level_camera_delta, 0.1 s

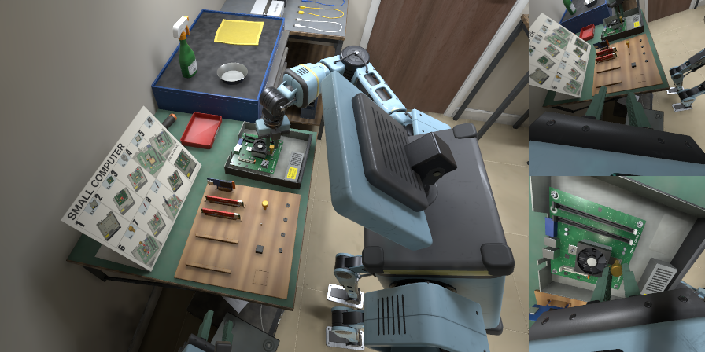R 31 834 740, -1 100 0, 97 1 26, 20. L -90 664 114, 1 58 81, 82 46 -34, 36. Base. Camera 911, 0 81 59, 100 0 0

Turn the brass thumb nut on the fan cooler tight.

R500500500500529500480 L500500500 B500500500
